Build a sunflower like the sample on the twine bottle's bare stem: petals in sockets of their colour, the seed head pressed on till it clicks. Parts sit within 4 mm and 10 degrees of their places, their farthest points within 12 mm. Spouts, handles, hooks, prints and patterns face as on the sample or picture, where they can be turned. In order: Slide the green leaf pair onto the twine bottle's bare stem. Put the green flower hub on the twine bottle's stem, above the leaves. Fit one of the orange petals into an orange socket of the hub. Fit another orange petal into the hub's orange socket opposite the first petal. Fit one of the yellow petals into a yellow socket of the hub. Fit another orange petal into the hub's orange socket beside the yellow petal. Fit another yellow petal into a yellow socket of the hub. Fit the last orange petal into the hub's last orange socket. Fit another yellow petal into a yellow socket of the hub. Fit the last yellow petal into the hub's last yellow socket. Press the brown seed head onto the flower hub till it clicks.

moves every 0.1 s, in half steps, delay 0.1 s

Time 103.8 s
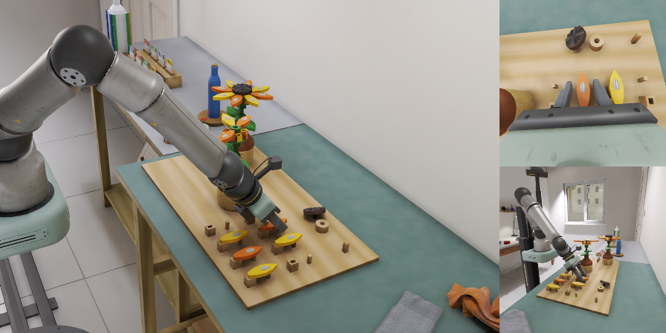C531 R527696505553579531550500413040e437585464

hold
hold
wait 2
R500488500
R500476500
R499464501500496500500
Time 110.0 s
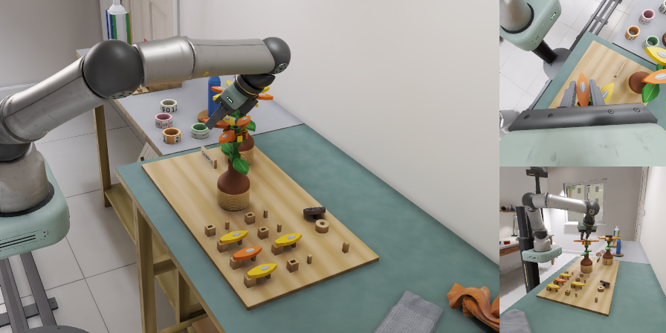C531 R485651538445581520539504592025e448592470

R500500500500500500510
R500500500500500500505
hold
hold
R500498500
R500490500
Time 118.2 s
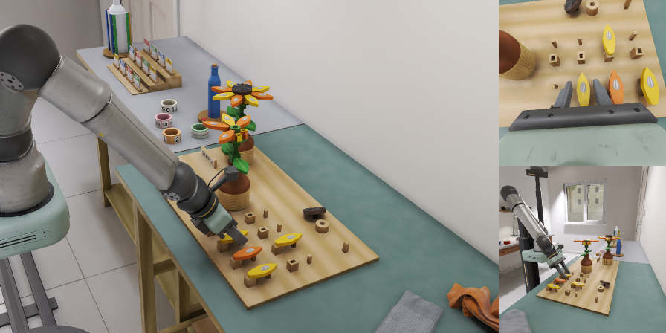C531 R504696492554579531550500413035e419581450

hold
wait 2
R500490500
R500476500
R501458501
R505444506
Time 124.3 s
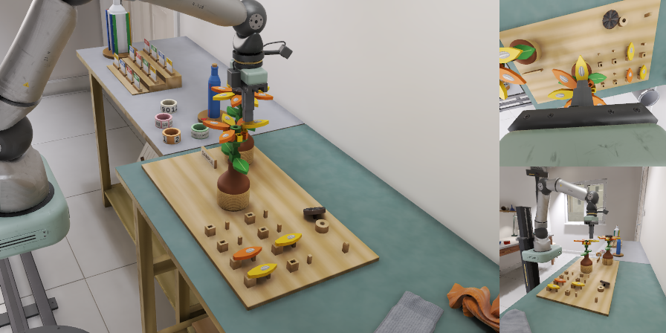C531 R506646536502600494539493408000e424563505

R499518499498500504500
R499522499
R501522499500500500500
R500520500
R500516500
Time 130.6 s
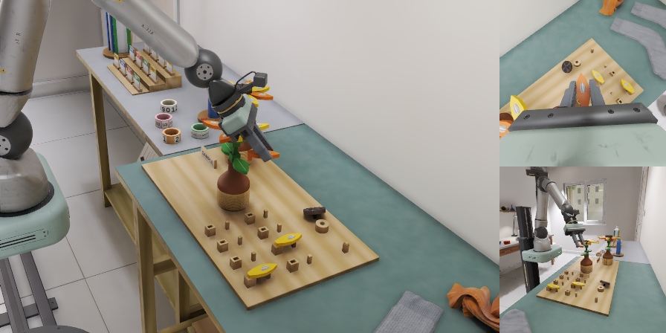C531 R519651507561579492487499401024e408555510

R489464566500532500500e483498541
R483468574500536500500e486500542
R485480567499530499500
R487496546499520499500
R491508524500512500500
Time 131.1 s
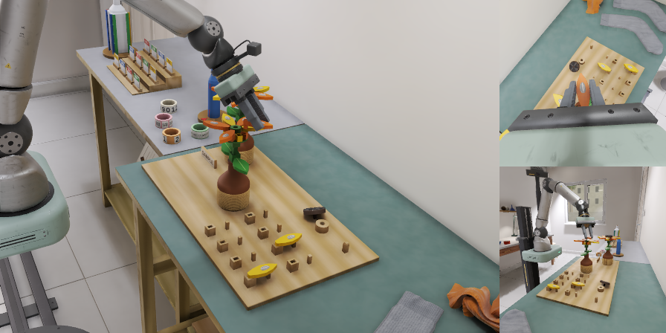C531 R515643524557578474460499408024e403555521

R497510508
R500508503
hold
hold
hold
R500504500497500500500
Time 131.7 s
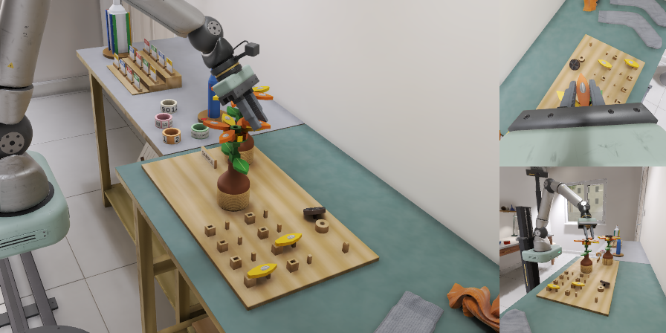C531 R514645526556578472457499410024e404556524

R501508501493500501500
R500512503491500502500
R499512501493500501500
R500514500494500500500
R500514500
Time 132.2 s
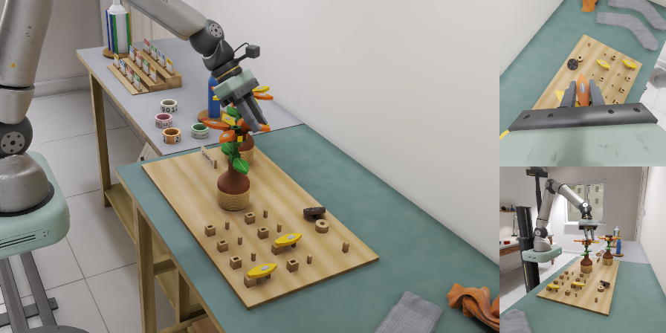C531 R514647527555577468457494410024e406557526

R499514499
R499512499
hold
hold
hold
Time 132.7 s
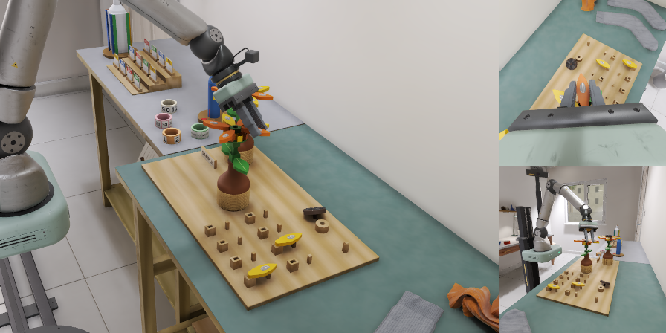C531 R514650526555577467457493410024e407557527

R500500500
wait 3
R500500500500500500510
R500500500500500500505
hold
hold
R500498500
R500490500
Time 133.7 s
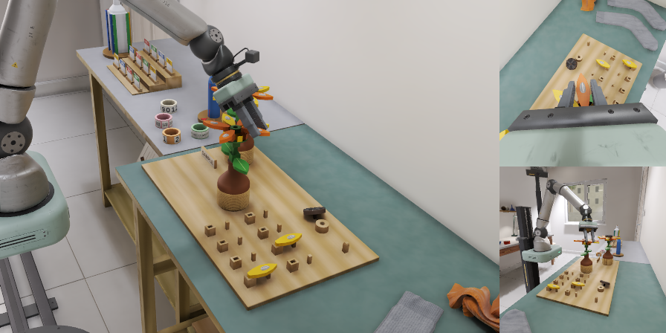C531 R514650526555577467457493410029e407557527

R499486501501500504500
R497488500504500510500
R497492500507500517500
R494494502513500526500
R491496505515500532500
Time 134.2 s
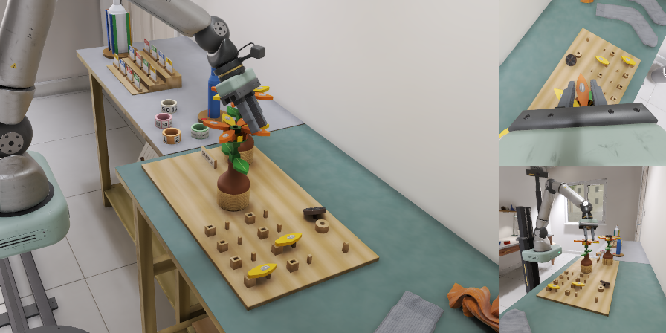C531 R514647527547583471458492410029e407557525

R487496506516500536500
R484496509516498536471
R484500509516498534500
R483502507516500534500
R483502507515500535500
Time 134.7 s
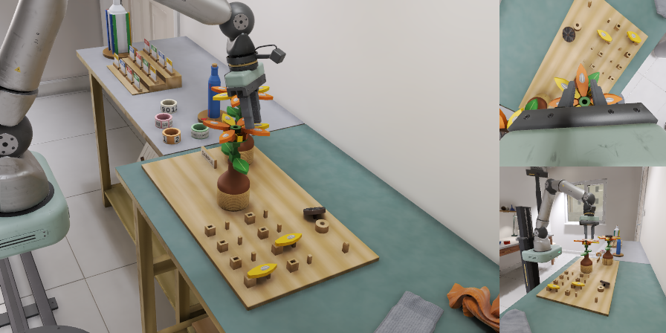C531 R509646529517597485461493408029e414559521

R483502507514500531500
R484502506510502523500
R488504505506500513500
R496512501502500506500
R499520499
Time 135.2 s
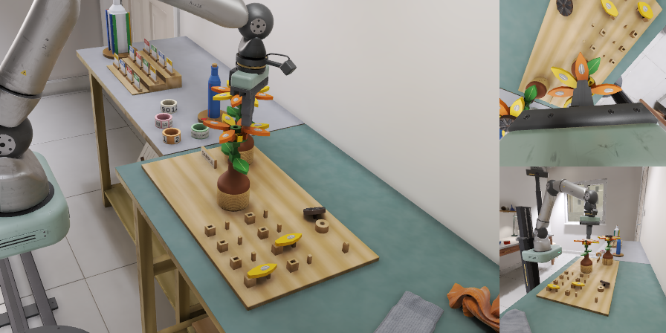C531 R506647530496600495462494408000e422562520

R501522499
R500520500
hold
hold
R500498500
R501482499
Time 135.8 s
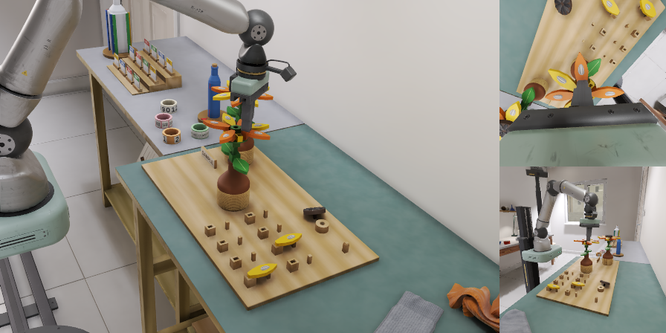C531 R506650530496600495462494408000e423563520

R505456493500496497500
R510444484499492493540
R521464460497484487500
R532492437495476483500
R537514430496474480500
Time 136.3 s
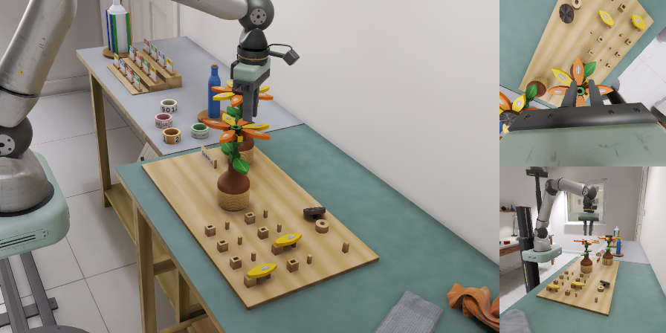C531 R508641526501600493468494405037e420561518

R537524433497472479500
R534534438499472477500
R531544441500472476500
R529550448501472477500
R527554452501472477500
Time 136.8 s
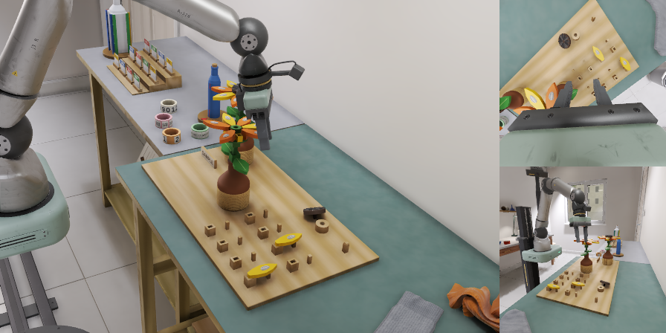C531 R518648508523597495493496400040e419560512

R525560456504470478500
R524562460504470478500
R522564462504472478500
R519566467507472478500
R518566468508470479500
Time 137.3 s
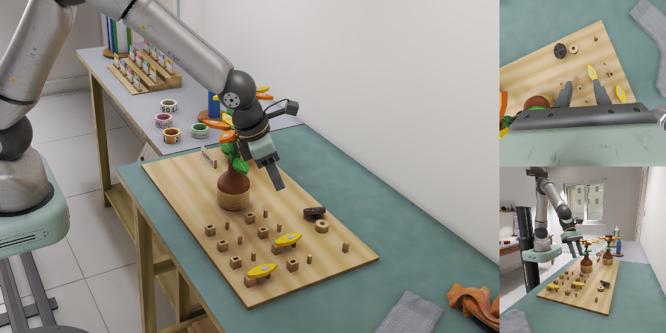C531 R525665496543590507520498402040e424563500

R517566471508470479500
R520566480510472481500
R521564487511474482500
R519550497509480486500
R513532502505488490500
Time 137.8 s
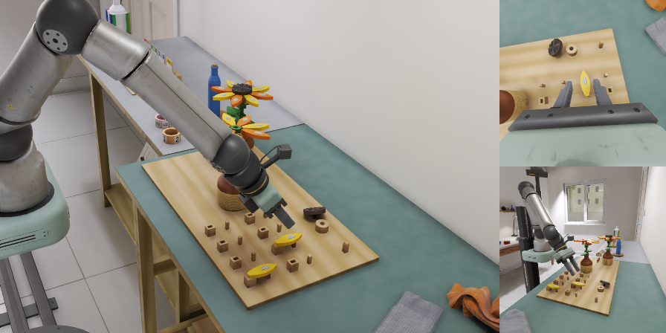C531 R530683489554580527545500411040e431576468

R507520507503494495500
R503512503501498499500
R501506501
hold
hold
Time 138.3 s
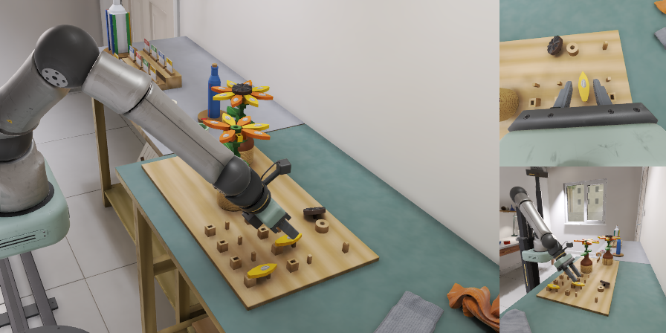C531 R532689490556577532550500413040e432584459

hold
R504508502
R507518505
R511526506
R511528506
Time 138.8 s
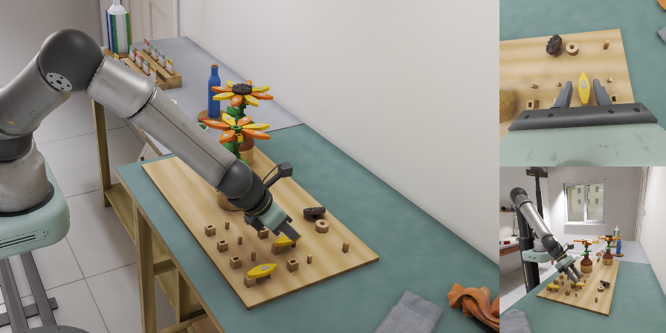C531 R533691491556577532550500413040e434585459

R510524505
R505518503
hold
R500502500
R500500500500500500460
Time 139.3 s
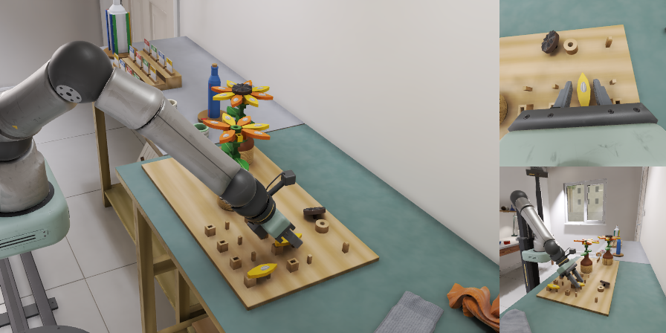C531 R535696491556577532550500413040e437589458

R500500500
hold
hold
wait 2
R500490500
R500476500
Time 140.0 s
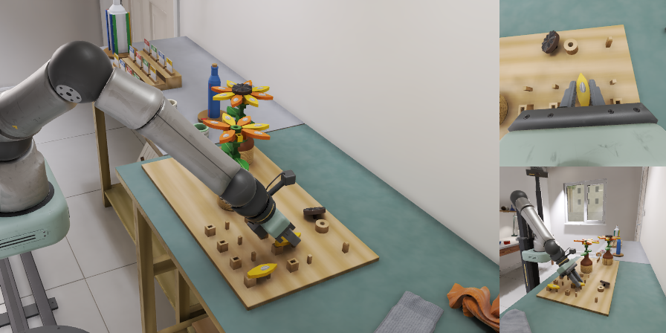C531 R535696492556577532550500413024e437589458

R499462499499504501500
R496456498498508504500
R493452498497518508500
R490452498495530510500
R486450499495534510500
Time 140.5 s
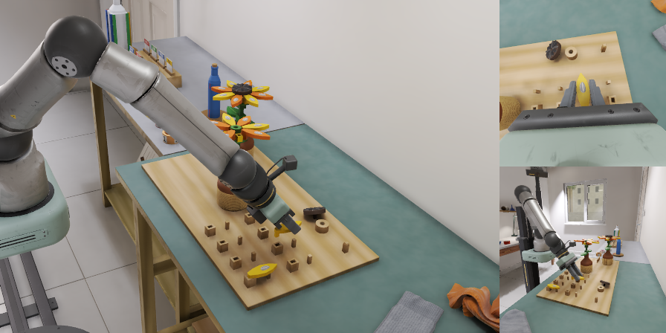C531 R534686491555579527543501410024e434580468

R485450498495536510500
R483450499497538508500
R483448502498538504500
R483450502500536503500
R484452503499536501500
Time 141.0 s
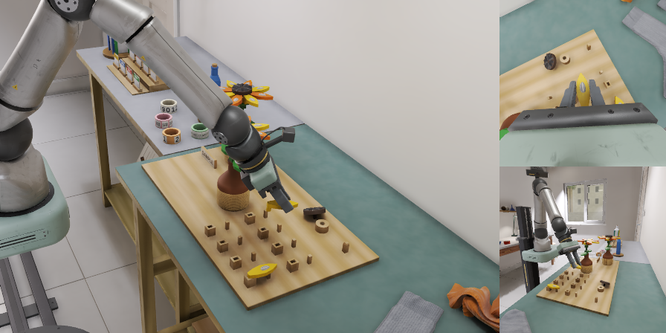C531 R529672491555583506510500401024e428565496

R484452506497538500500
R481452509499538499500
R480454510499538499500
R478456511499538499500
R479456516499536499500
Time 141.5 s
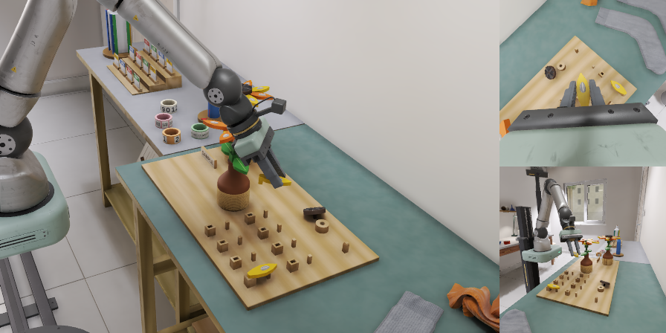C531 R524659493554583486475500403024e419561519

R479458519499536499500
R477460523497538497500
R477462526497538497500
R476466530497538497500
R475470532497538497500
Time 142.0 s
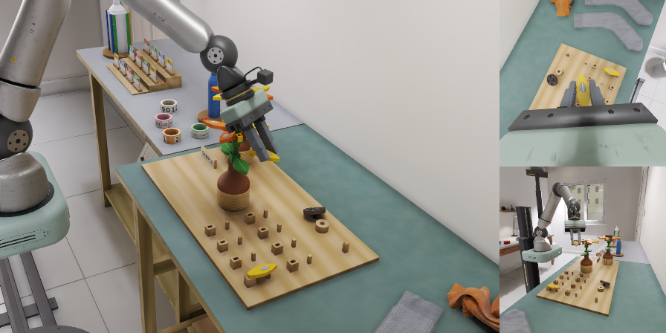C531 R518647498548582467443500418024e410562539

R474474537495538497500
R475478538495536497500
R475484541497536497500
R473490542497538497500
R475496544496536498500
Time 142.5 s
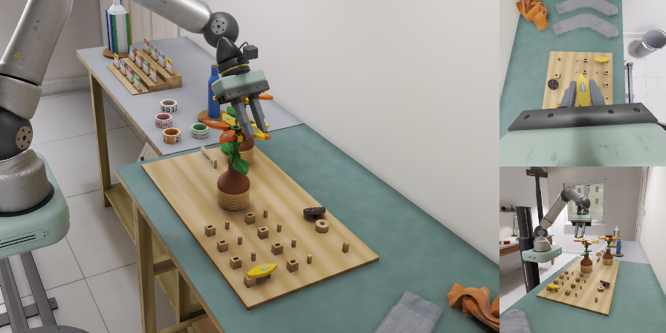C531 R511640508535579450418500442024e405571559

R477502544494532500500
R485516529497524500500
R491526514497516500500
R497522503
R500514503500502500500
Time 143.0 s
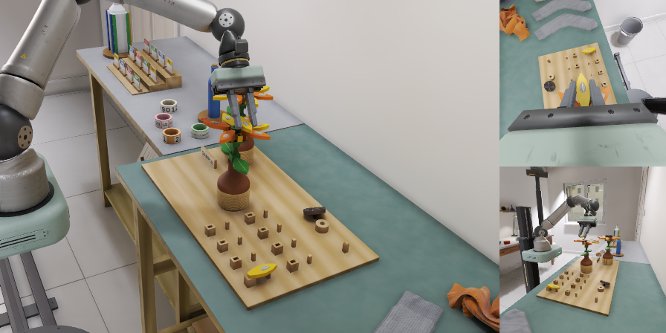C531 R506642518522576439406499466024e406582572

hold
hold
hold
R500504500497500500500
R501510501496500501500
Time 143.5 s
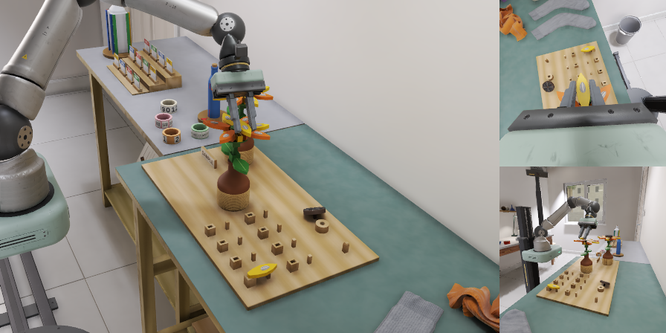C531 R506644518521576439406499467024e406583572

R501512504493500501500
R501512501491500502500
R500512503
R500514500
R499512499
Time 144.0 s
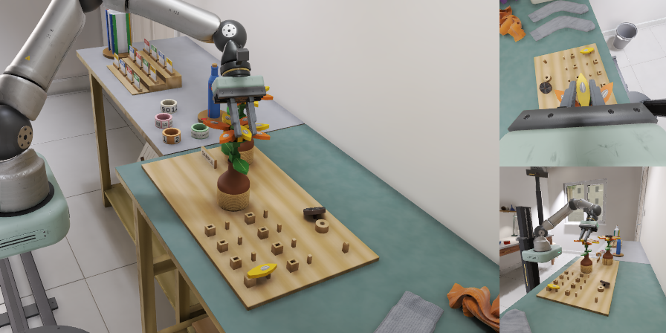C531 R506648518520573435406496467024e407587575

R500510500
R500508500
hold
hold
R500500500
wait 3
R500500500500500500510
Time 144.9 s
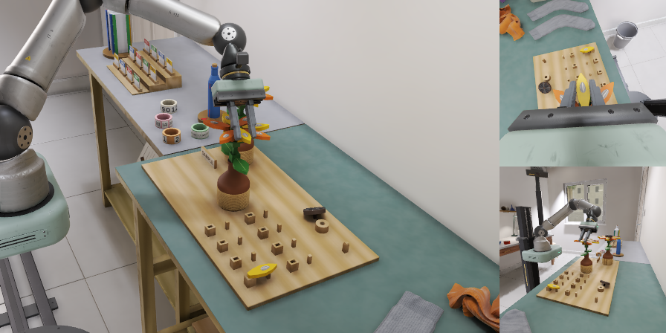C531 R506649518520573435406496467024e408587576

R500500500500500500505
hold
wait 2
R500494500
R499488501
R500486503504500502500
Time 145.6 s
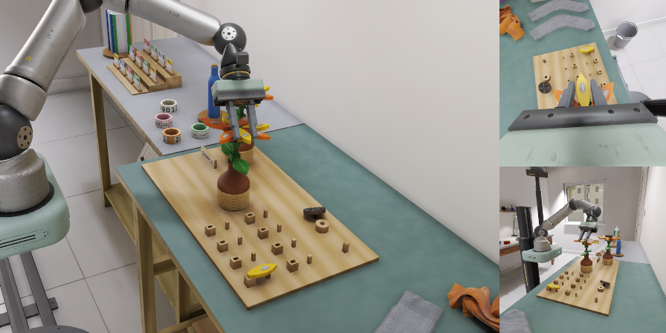C531 R506649518520573435406496467029e408587576

R500490503511500504500
R500496503519500507500
R497498505526498512500
R497496505530498513500
R497496508533498513500
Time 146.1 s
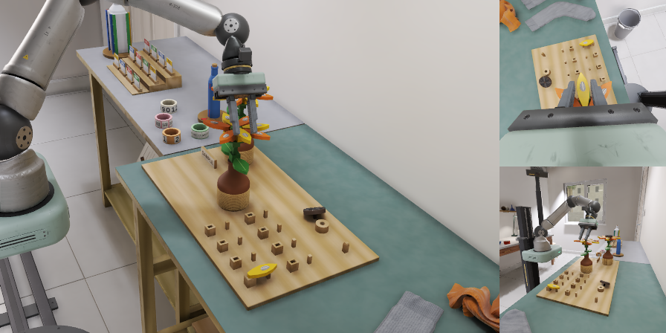C531 R506646519516582445406496466029e409580568

R495498512535500512500
R493496514533500513471
R495498515533498513500
R495500515532498512500
R493500514532498512500
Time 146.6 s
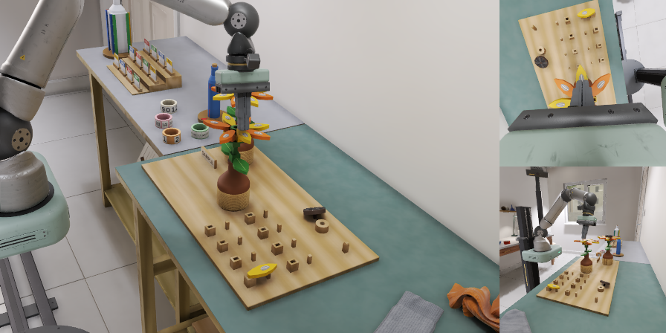C531 R504646523505596474407495463000e414571553

R492502515532498512500
R493502514525500510500
R495500512517500507500
R497506508508500503500
R499512501
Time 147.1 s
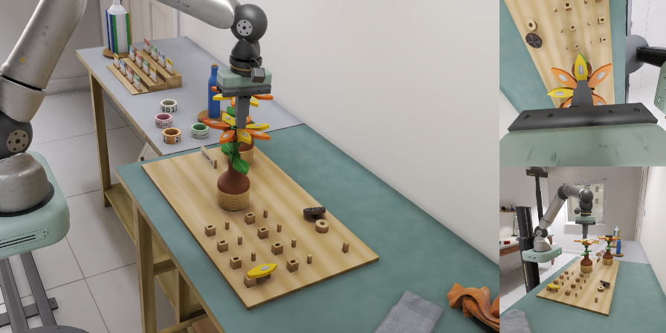C531 R503646526496600499408496461000e418568544

R500516500
R501516499
R500516497
R500518500
R501516499
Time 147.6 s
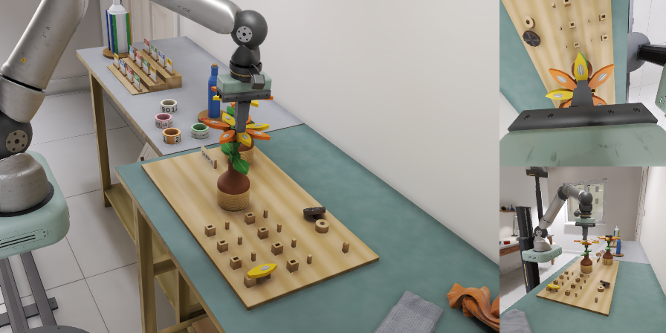C531 R502649526496600500408496462000e419568544

hold
hold
R500496500
R501482499499498501540
R511472485497494500500
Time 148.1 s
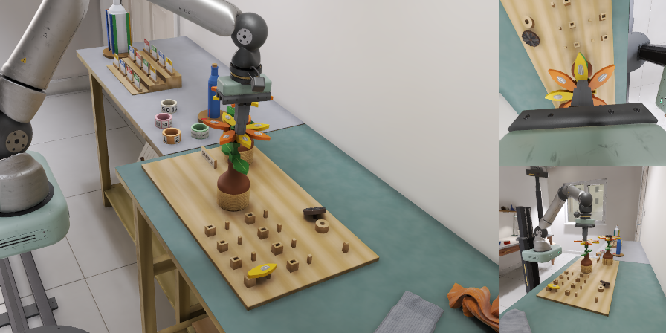C531 R503649526496600500408496461000e419569544

R522472470496488496500
R530488458493480495500
R533500450489470494500e522508494
R535510445488466492500e519508494
R530510447489466491500e513502488
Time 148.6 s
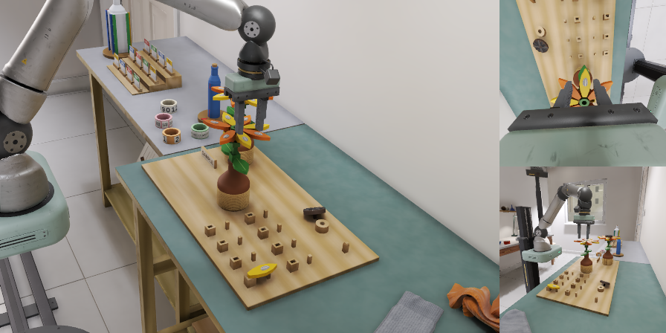C531 R509645517499600494415496448040e422569542

R529512445491466490500e510498484
R526516445491464490500
R525520446491464490500
R522522446492466488500
R517524447494466487500
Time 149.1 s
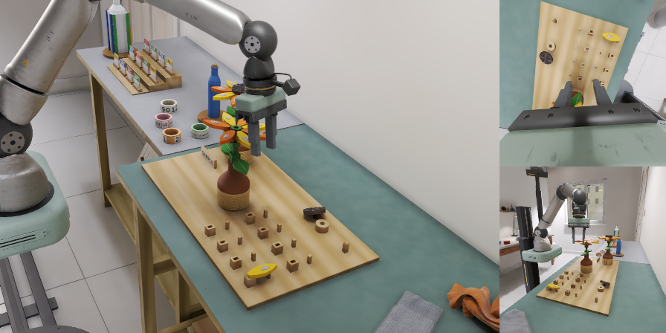C531 R516649502512598486437497422040e426569537

R515526447494466487500
R513528451494466487500
R510530451495464486500
R506530452495464486500
R503532452497466487500
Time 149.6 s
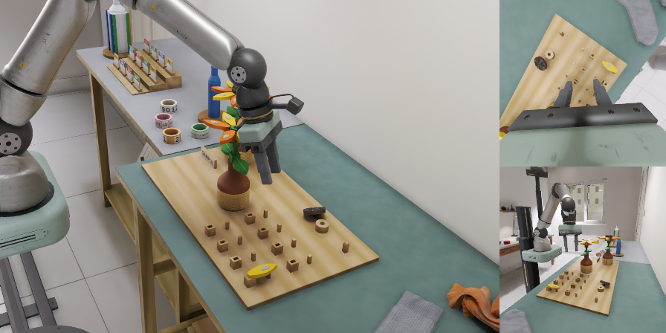C531 R520657488529595488466498406040e426566527

R501534456498466486500
R498536456500464484500
R495538459501464486500
R494538460501464486500
R491538463501464486500
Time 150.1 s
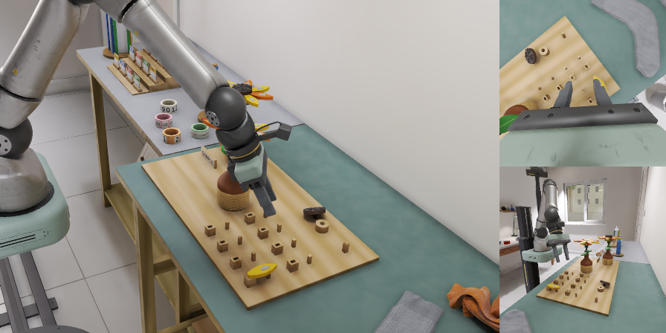C531 R520667476544590499498499400040e427564509

R488538462502464487500
R487540464504464486500e507516424
R486542467504464486500
R489544472505464488500
R491546478506466489500
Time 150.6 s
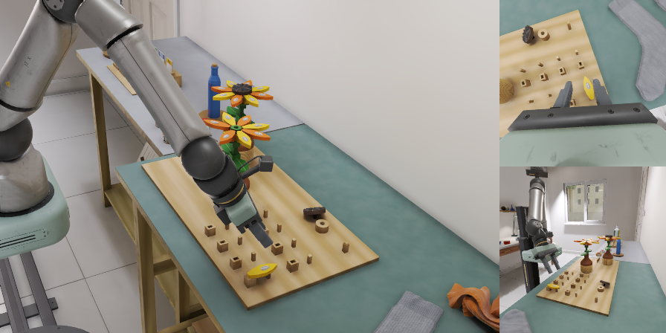C531 R517678466552584517531500405040e428567488

R498544489505474490500
R504538499502484493500
R505526503500492497500
R504512502
R501504501
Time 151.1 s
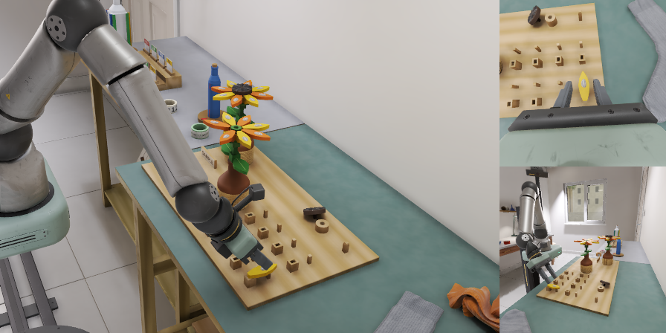C531 R517688463553579531550500413040e433575476

R500502500
hold
hold
R504508502
R507518505
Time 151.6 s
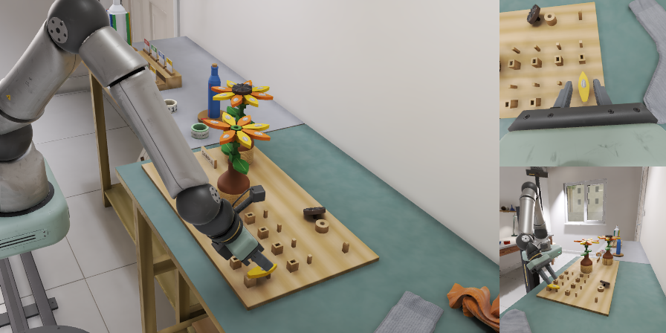C531 R517689463553579531550500413040e433575475

R510528505
R510530505
R510524505
R507516505
hold
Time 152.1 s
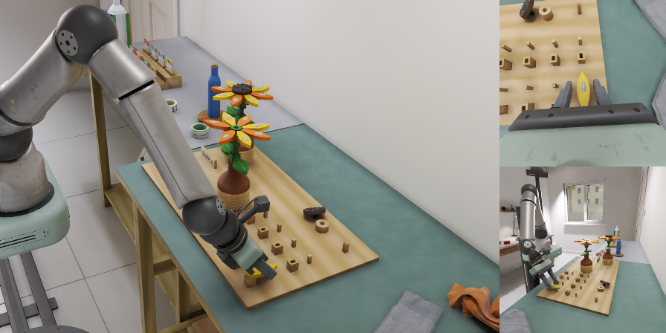C531 R520696465553579531550500413040e437579473

hold
hold
R500500500500500500460
hold
hold
hold
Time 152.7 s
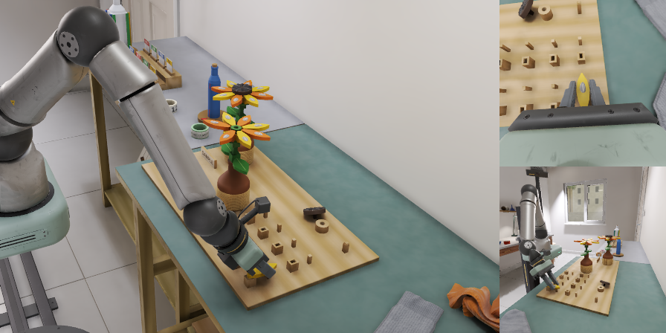C531 R520696465553579531550500413025e438580473

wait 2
R500490500
R499480501
R499470501499504501500
R499464501500508503500
R497462503497518505500
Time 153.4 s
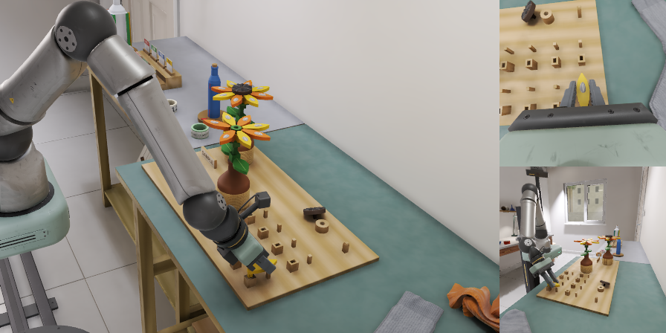C531 R520692465553579530549500413025e436577475

R497466503497528508500
R495466510496534511500
R494468511496536511500
R492470512497536508500
R492470512498538507500
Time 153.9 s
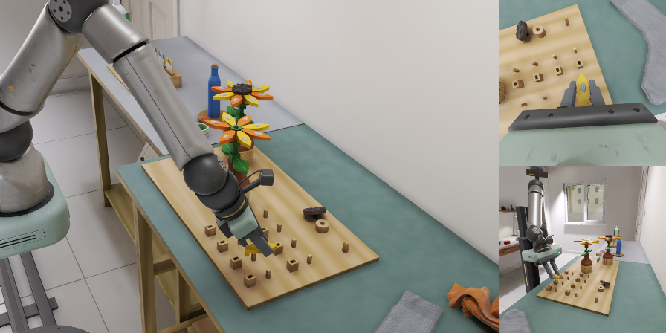C531 R519682467553584514525500403025e431569488

R492470512498538507500
R492470515500536506500
R492470515500536503500
R491468514500538503500
R490470516501538501500
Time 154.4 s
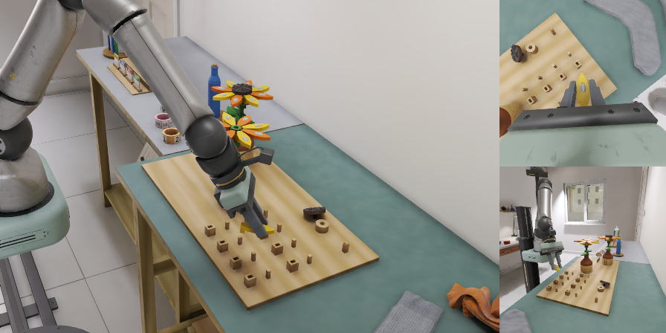C531 R516674470550587495490500400025e426564505

R490472516500536500500
R490472516500536500500
R492470518500538500500
R490470516499538499500
R489472518499536499500
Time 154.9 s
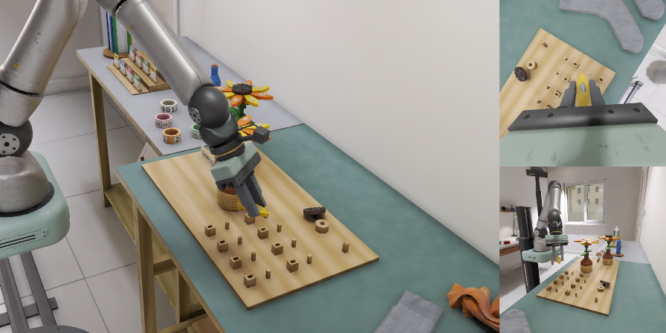C531 R513666475545587479456500410025e423564525

R489472518500536500500e496530592
R489472521499538501500e499538592
R489472521497538500500e496540583
R487472519499536499500e497542575
R487474522499536499500e499544568
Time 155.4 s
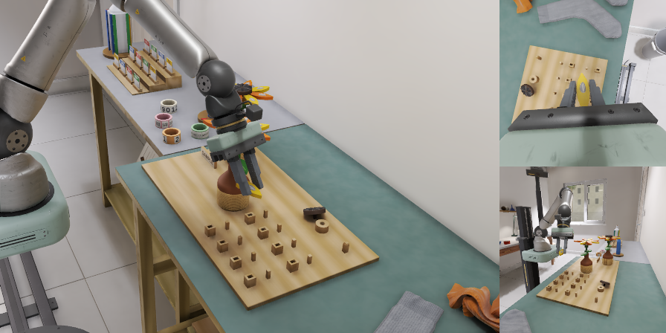C531 R510657480535586463428500431025e421572549

R487474522497536500500
R486476523497536500500
R485476522499536499500
R485476522500538500500
R484476525499536501500
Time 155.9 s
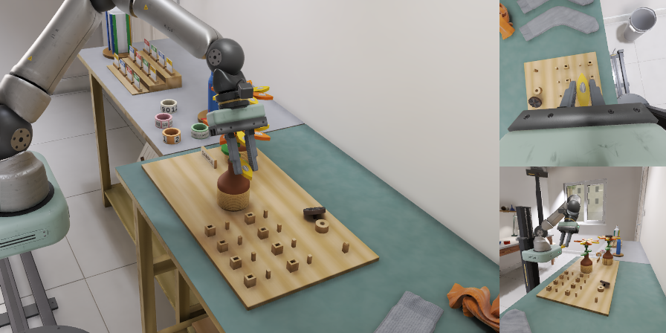C531 R506650486521585452409500459025e420584565

R486478526497536500500
R484480527497536500500
R484482527499536501500
R483480529499536501500
R483482529497536500500
